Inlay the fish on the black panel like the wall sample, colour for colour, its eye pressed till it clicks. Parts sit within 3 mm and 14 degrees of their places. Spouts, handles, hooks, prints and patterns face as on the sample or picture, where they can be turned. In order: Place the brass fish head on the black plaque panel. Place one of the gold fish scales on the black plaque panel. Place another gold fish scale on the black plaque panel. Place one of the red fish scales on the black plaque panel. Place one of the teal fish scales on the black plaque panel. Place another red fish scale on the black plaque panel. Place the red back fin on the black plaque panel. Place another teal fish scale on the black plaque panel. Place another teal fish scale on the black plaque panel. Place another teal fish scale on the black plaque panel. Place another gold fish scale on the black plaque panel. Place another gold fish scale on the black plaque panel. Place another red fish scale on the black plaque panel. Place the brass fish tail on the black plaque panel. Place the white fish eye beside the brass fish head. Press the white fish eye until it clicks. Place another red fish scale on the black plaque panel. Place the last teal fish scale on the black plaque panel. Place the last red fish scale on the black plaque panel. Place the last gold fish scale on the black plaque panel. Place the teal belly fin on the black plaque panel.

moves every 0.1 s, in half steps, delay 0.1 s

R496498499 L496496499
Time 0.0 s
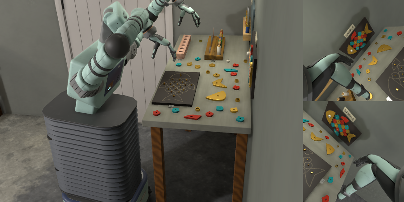C529 R505652626500600500594500467081t513490603i518589604m503590605e461611562 L540644710500600500406500533080t513510603i518411604m503410605e488645769

B499504505
B495513519
B490525536
B485535551
R497494518 B483541559
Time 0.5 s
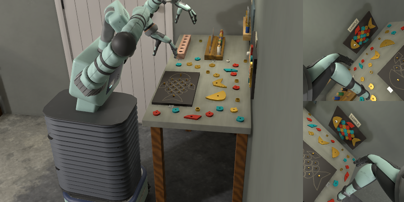C529 R507652640500600501597500475081t513490603i518589604m503590605e467611571 L535643726500600501403500526080t513510603i518411604m503410605e482645779

B482543560
B484539555
B487531545
B492520530
hold
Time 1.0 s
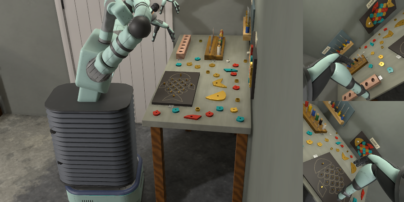C529 R505652685500600499600500494081t513490603i518589604m503590605e481611607 L516644775500600499400500506080t513510603i518411604m503410605e453644814

hold
hold
hold
hold
hold
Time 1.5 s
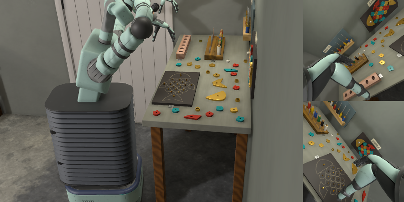C529 R506652684500600500600500495081t513490603i518589604m503590605e482611611 L516644774500600500400500505080t513510603i518411604m503410605e449644817

hold
hold
hold
hold
hold
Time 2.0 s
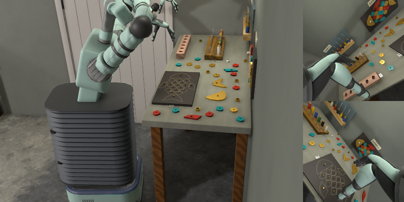C529 R506652685500600500600500495081t513490603i518589604m503590605e482611611 L516644775500600500400500505080t513510603i518411604m503410605e449644817

hold
hold
Le493492497
hold
hold
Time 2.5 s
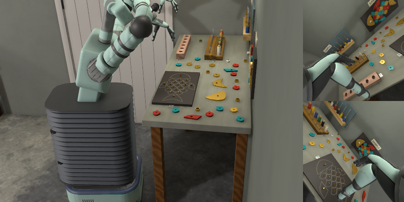C529 R506652685500600500600500495081t513490603i518589604m503590605e482611611 L515644775500600500400500505080t513510603i518411604m503410605e449644817

Le494494498
hold
hold
hold
Le495496496
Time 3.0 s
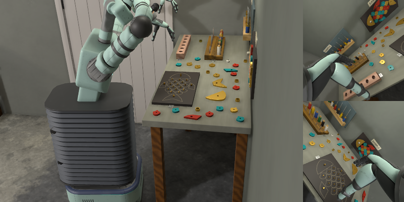C529 R505652685500600500600500495081t513490603i518589604m503590605e482610611 L515644775500600500400500505080t513510603i518411604m503410605e448643817

hold
hold
Le495494496
hold
hold
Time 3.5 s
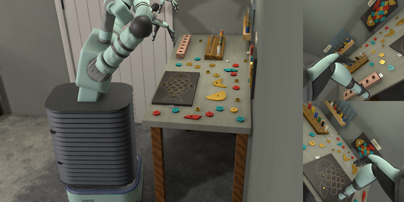C529 R505652685500600500600500495081t513490603i518589604m503590605e482610611 L515644775500600500400500505080t513510603i518411604m503410605e446642817

hold
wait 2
R496500500505500504500
R491506505512502509500e506508496
R487512512518504516500e505508493
R483514517524506522500e506510490
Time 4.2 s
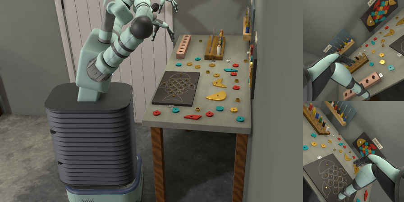C529 R505653686497600504600504495081t513490603i518589604m503590605e483611610 L515644775500600500400500505080t513510603i518411604m503410605e446642817

R476516523531510530500e510516485
R469514529539514537500e512520481
R465508535546518546500e511524477
R460498542553526557500e511526477
R458484546559536568500e511528472
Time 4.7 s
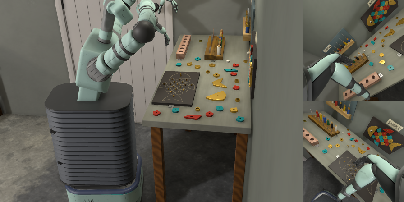C529 R497657695469588537593537490081t513490603i518589604m503590605e485615606 L515644775500600500400500505080t513510603i518411604m503410605e446642817

R463466550562544578500e512532470
R475446548564550590500e511534468
R493428540566558601500e509538465
R521414530565566614500e506538462
R552408516563570624500e506540464
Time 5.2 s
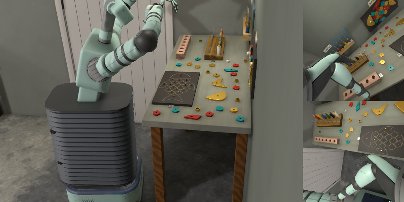C529 R489644710456515589534594501081t513490603i518589604m503590605e487623598 L515644775500600500400500505080t513510603i518411604m503410605e446642817

R585412497561574634500e506544464
R614430472559574639500e504546463
R636456448559574644500e498542461
R648488425561574646500
R649526406559574644500
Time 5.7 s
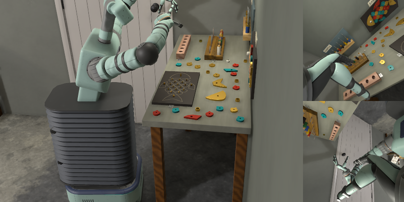C529 R523623704560465572442542569081t513490603i518589604m503590605e486634587 L515644775500600500400500505080t513510603i518411604m503410605e446642817

R637562393559574639500
R613590383558576632500
R584612380554576624500
R552622383548574613500e491532475
R524624389541572602500e492532477
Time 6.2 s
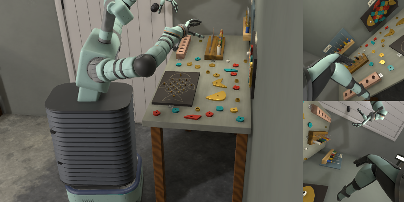C529 R554645676589541518503455590081t513490603i518589604m503590605e484641580 L515644775500600500400500505080t513510603i518411604m503410605e446642817

R499620399535570591500e490524481
R481608411527566579500e490516483
R470592424520560570500e492518486
R464576434515552560500e492512488
R461560446511544549500e493510491
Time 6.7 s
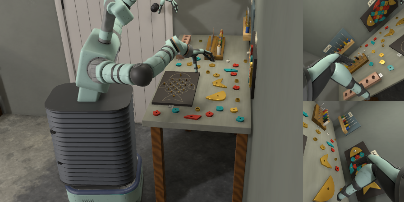C529 R552678649534594499584470546081t513490603i518589604m503590605e480647574 L515644775500600500400500505080t513510603i518411604m503410605e446642817

R463546457506536539500e498512495
R471532469503526529500e499506497
R480520479502516518500e499506497
R489508489499508508500
R495500496499502504500
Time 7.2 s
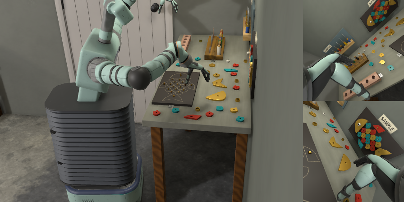C529 R543691639502600500599498516081t513490603i518589604m503590605e478649572 L515644775500600500400500505080t513510603i518411604m503410605e446642817

hold
hold
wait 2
R496496500
R496494500
hold
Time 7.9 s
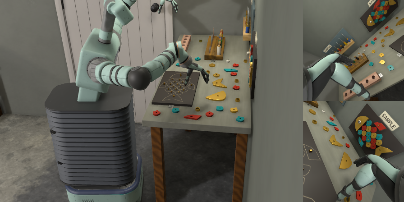C529 R542691638500600500599500516081t513490603i518589604m503590605e478649572 L515644775500600500400500505080t513510603i518411604m503410605e446642817

hold
hold
R501498498500506500500t500501500i500499500 L499504497500504500500
R504500500500512500500t500509503i500495502m500497501 L502516494500512500500
R511502504501522498500t500501500i500499500m500498500 L508534490500520500500
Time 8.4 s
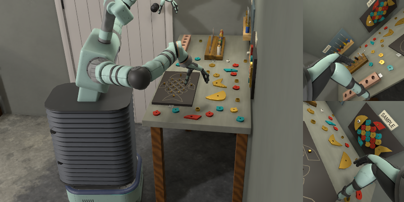C529 R542691638500600500599500512081t513491604i518588605m503590605e478649572 L516645775500600500400500508080t513510603i518411604m503410605e446642817

R519506505501530498500t500499500 L513550488500528500500
R526510506500534500500 L517570483500532500500
R529510507500536500500i500501500 L521586478500532500500
R531512508500536500500 L523592475500532500500
R534514507498536499500 L523594475498532499500
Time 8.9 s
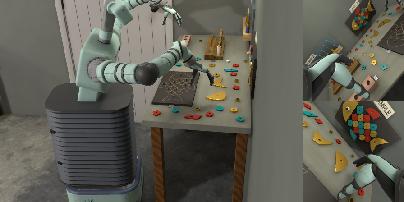C529 R549694640500600500598500482081t513491604i518588605m503588605e486648579 L521664770499600501406499535080t513510603i518411604m503410605e444646819

R534512507498534499500 L522594476498532499500
R531512508501534498500 L524590477501532498500
R531512508501536498500 L519576479501532498500
R532512506500536500500 L513560484498530499500
R532512506498536499500 L509538488498522499500
